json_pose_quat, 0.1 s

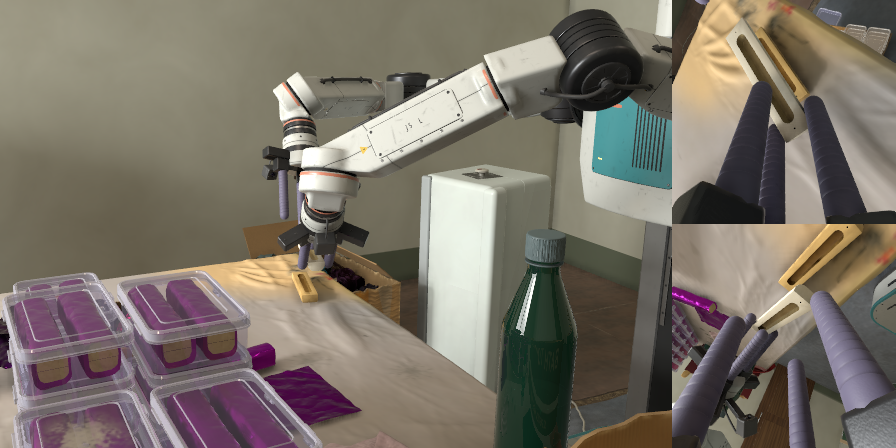R 662 -264 878, 18 52 -84, -28 -79 -55, 66. L 686 -159 833, -18 -66 -73, -74 58 -34, 35. Camera 1183 973 1220, -41 -87 -26, -90 43 0
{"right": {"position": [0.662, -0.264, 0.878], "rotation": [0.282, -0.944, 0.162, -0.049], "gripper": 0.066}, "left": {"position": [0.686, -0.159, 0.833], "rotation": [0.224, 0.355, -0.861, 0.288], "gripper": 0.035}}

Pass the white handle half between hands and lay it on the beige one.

{"right": {"position": [0.660, -0.304, 0.894], "rotation": [0.280, -0.937, 0.201, -0.060], "gripper": 0.070}, "left": {"position": [0.681, -0.191, 0.821], "rotation": [0.219, 0.360, -0.859, 0.292], "gripper": 0.031}}
